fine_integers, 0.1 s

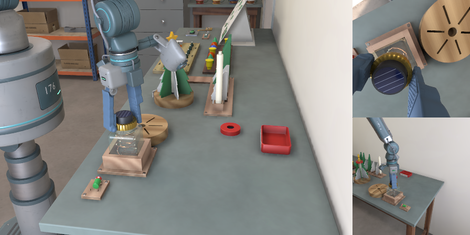R 504 -240 115, 6 4 -100, 67 74 7, 58. Base. Camera 721 -983 500, -13 88 -45, 99 14 -3
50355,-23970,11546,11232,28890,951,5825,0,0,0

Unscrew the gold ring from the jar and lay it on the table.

49119,-23424,11606,4348,30918,1168,4807,-2,8,0
